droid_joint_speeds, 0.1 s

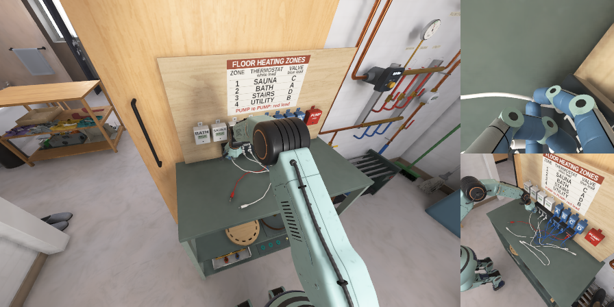R joints 1 45 74 1 32 -2, 689 -9 61, 37 0 -93, 93 0 37, 14, tips 0 28 100, 8 -1 145, -9 0 145. Torso joints 277. Base. Camera 52 186 685, 72 -21 -66, -28 -96 0

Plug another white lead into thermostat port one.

[0.01, 0.09, -0.14, 0.00, 0.05, -0.01, 1.00, 0.000, 0.000, 0.000, 0.000, 0.000, 0.000, 0.000, 0.000, 0.000, 0.000, 0.000, 0.000, 0.00]
